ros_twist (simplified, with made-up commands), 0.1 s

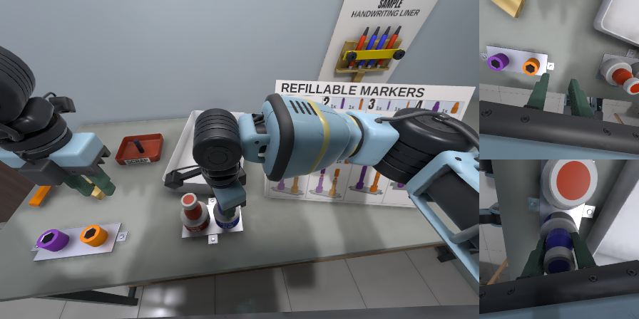R 412 24 853, 0 0 -100, 91 42 0, 38. L 407 266 946, 0 0 -100, 0 -100 0, 32. Base. Camera 213 -2 1241, 66 -2 -75, -3 -100 0

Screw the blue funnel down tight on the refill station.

right_twist: {linear: {x: 0.000, y: 0.000, z: 0.000}, angular: {x: 0.00, y: 0.00, z: 0.70}}
right_gripper: {position: 0.051}
left_twist: {linear: {x: 0.000, y: 0.000, z: 0.000}, angular: {x: 0.00, y: 0.00, z: 0.00}}
left_gripper: {position: 0.032}
cmd_vel: {linear: {x: 0.000, y: 0.000}, angular: {z: 0.00}}
